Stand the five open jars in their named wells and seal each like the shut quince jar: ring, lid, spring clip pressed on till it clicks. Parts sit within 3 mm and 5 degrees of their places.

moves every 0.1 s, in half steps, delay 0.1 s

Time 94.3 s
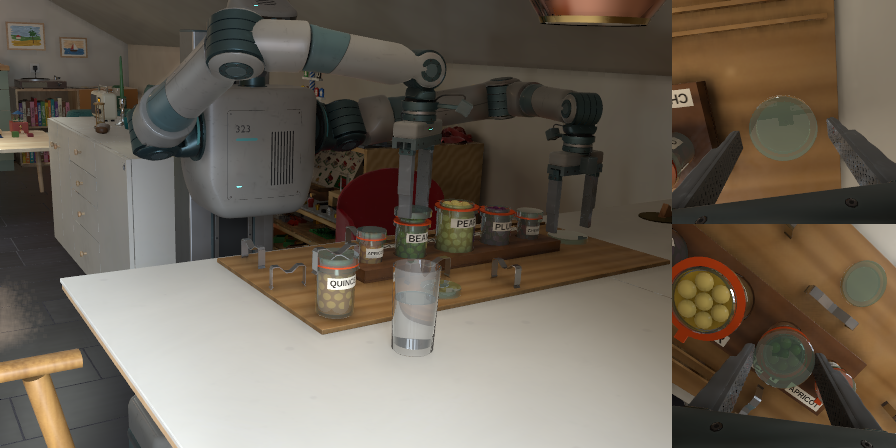C514 R539581586500600500452499412071e457505566 L634602646500600500584500555103e608534727

R497516499502500499500 L496524501
L498514501
hold
hold
hold
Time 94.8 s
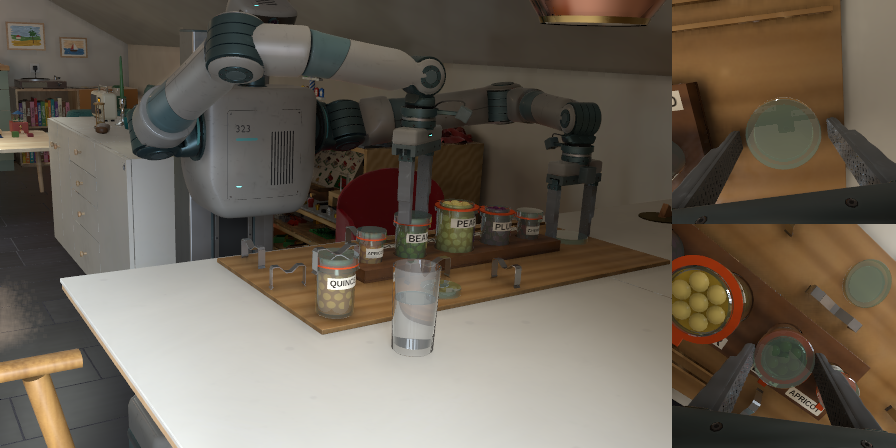C514 R539583586500600500452500412071e457506565 L634606646500600500584500555103e608536727

R497500502500500500512 L497496499500500500460
L497496499500500500460
L497496499500500500460
R497498499 L497496502500500500490
R497494499 L496492501500500500490
R497480499 L492474498500500500490
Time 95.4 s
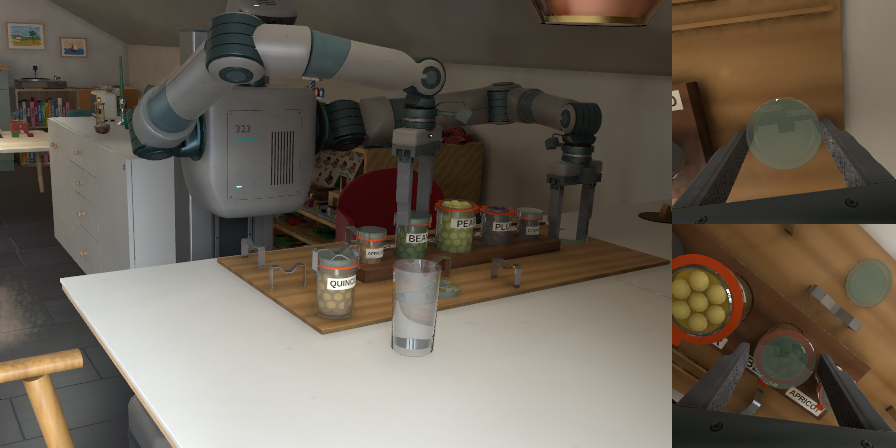C514 R539583586500600500452500412083e457506565 L634606646500600500584500555087e608536727

R494464499500498500500 L485450493
R487454495500496500500 L471422483
R474456487500490500500 L455400473
R455470473500482500500 L439394464e496452466
R436484459500472500500 L430400458e494446463
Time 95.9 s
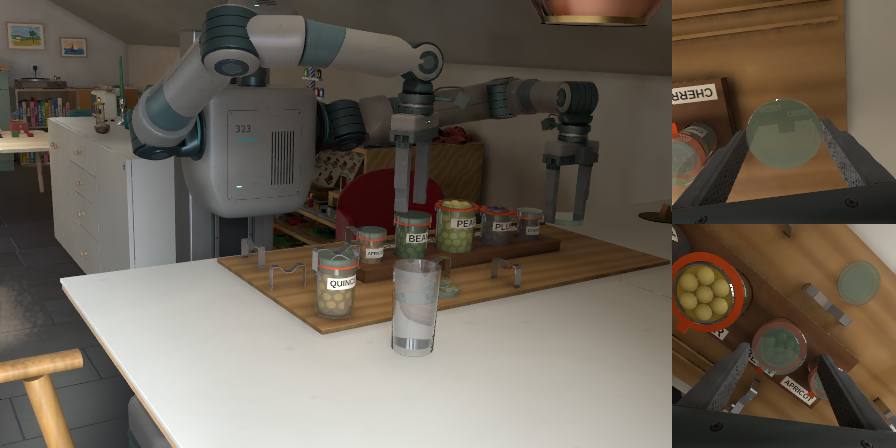C514 R536576584500600500457500410083e452503564 L627590641500600500584500555087e608531724

R415496447500464500500e420504455 L413422448500502500500
R401504437500458500460e406512448 L396446438
R393514433500456500460e398522444 L381462429
R392526431500454500462e396534445 L374468424500502500500
R392534431500454500500e397540450 L369468420
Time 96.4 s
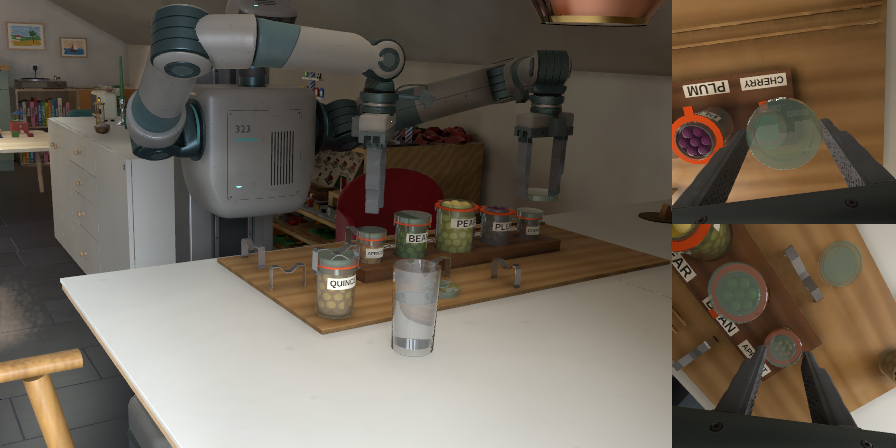C514 R515578570501600500487500401034e431505553 L605577627501600500584499554087e606519712

R393540433501454502500e399544456 L368470421
R393542433501454502500 L367474420499502503500
R395542436501456502500 L367480420
R403540441498460501500 L373488422e467458396
R415534447498464501500 L382494428498502501500e465462403
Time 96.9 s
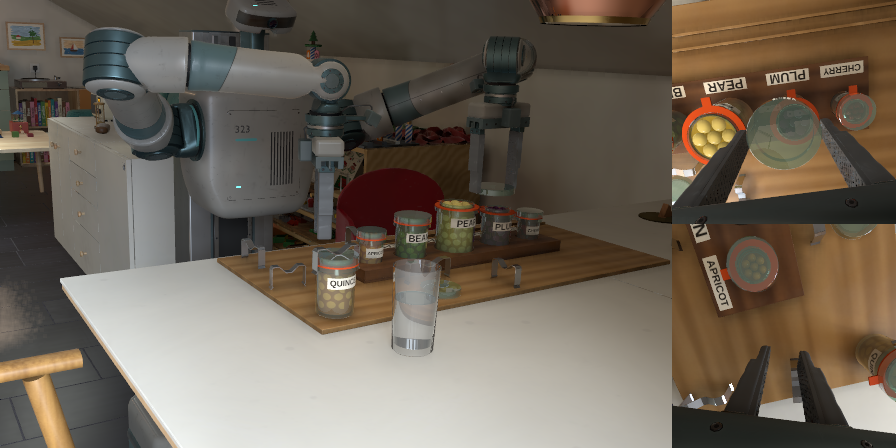C514 R492587555500600500521500402034e408515544 L577573609500600501585499553087e601509690

R432528457498470501500 L405500444
R448520468500478500500 L428504460
R470512484 L458504478
R487504495500494500500 L482502491
hold
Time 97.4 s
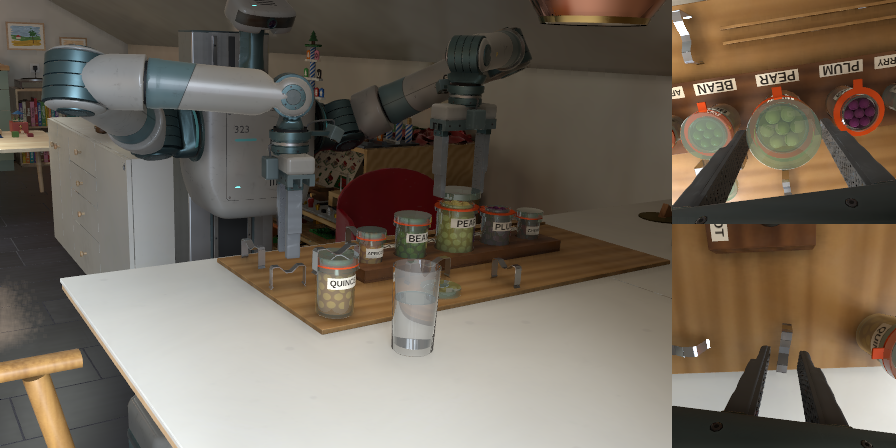C514 R482592549501600500536500407034e397520543 L562574600500600500585500552087e596505678

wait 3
L498498501
hold
R501498502
hold
hold
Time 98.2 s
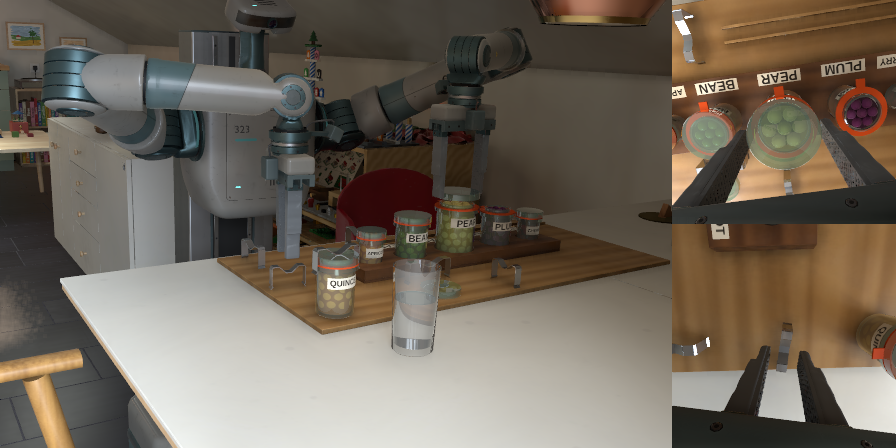C514 R482592549500600500536500407034e397520543 L562574600500600500585500552087e596505678

hold
R499512503 L499502503
R499524503 L499508503
R499532503 L499514503
R499528503 L498516501
R498524501 L498516501
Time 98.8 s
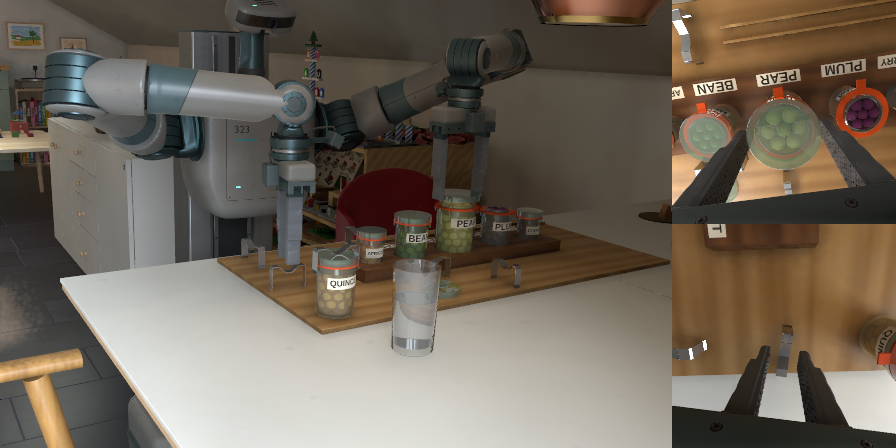C514 R482596549500600500536500407034e398523542 L562576601500600500585500552087e597506678

R498520501 L498514501
hold
hold
hold
hold
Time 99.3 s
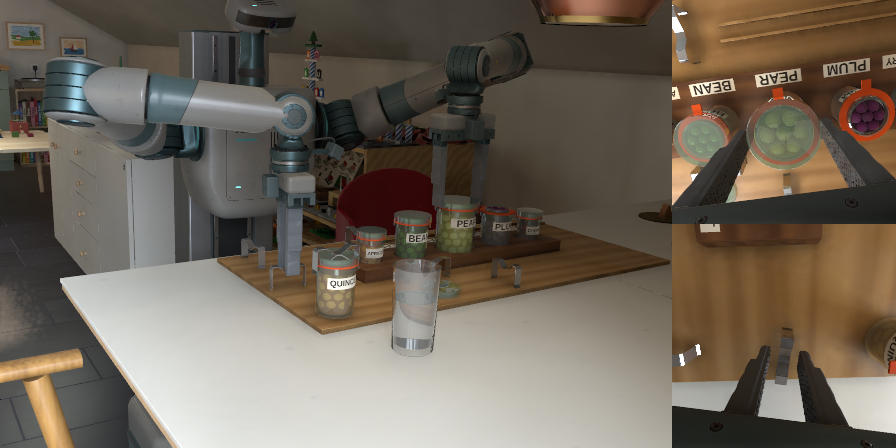C514 R482599549500600500536500407034e398525541 L562578600500600500585500552087e597507678

R498498501500500500466 L498498501500500500512
hold
hold
hold
R499494503 L498488501
R498486504500498500500e505486504 L496470498
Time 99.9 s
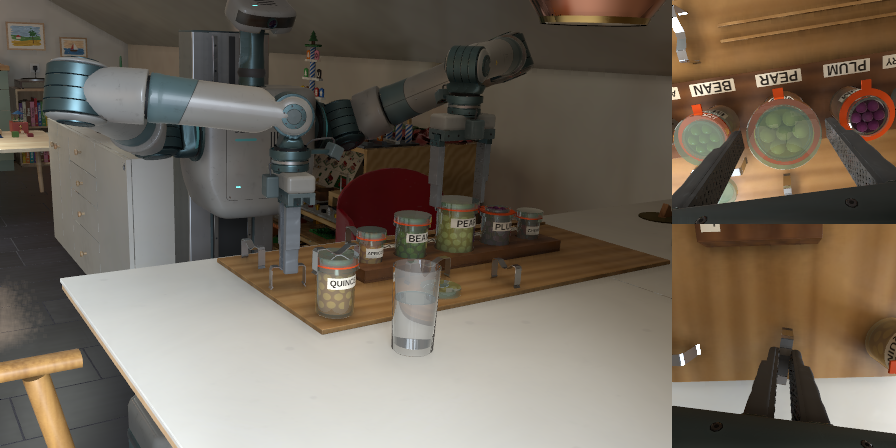C514 R482599549500600500536500407013e398525541 L562577600500600500585500552099e597507678

R498474504500496500500e503482505 L492460481
R495464503500492500500 L486464459
R493458505500488500500 L479478427e464484427
R492454506500486500500 L474490399e452488402
R491450508500484500500 L468508383500498500500
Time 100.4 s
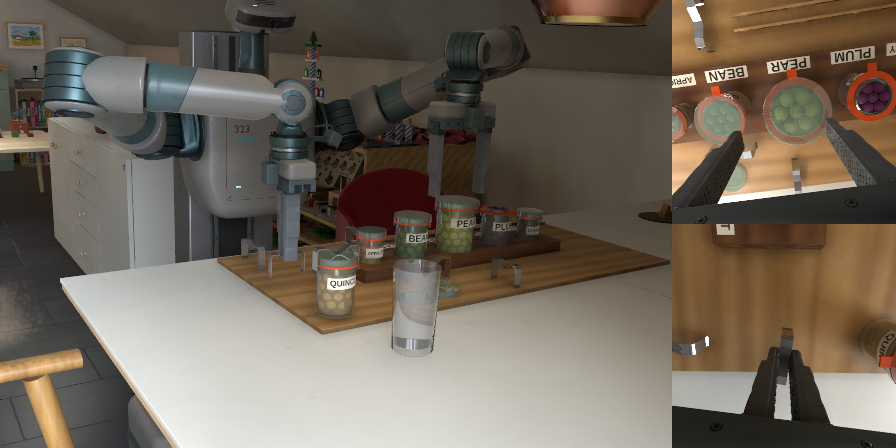C514 R482592550500600500542500409013e397520543 L559572589500600500585500552099e592503668

R491452508500484500500 L466530385
R493458507500486500500 L468554386499496498488
R496466508500488500500 L469574388
R496476505 L470586390
R498486504 L472586396e445558399
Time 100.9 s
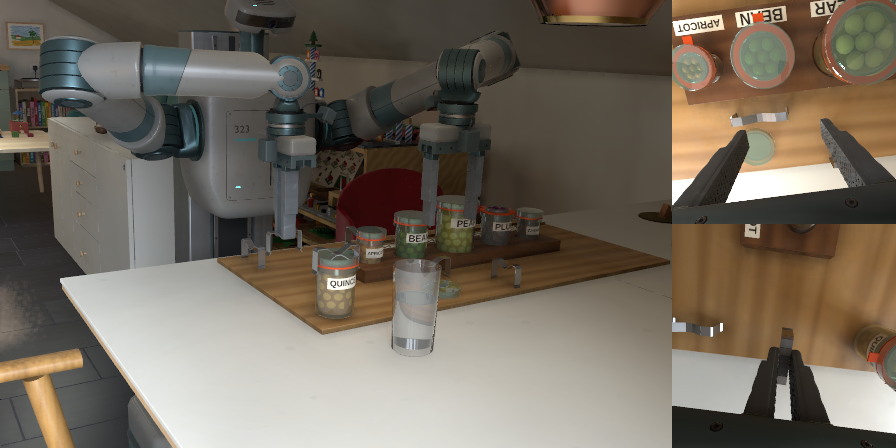C514 R480583551500600500551500414013e395517544 L552586561500600501584499554087e580510643

L476576409497498499500
L482558428
L486540451
L493520476
hold
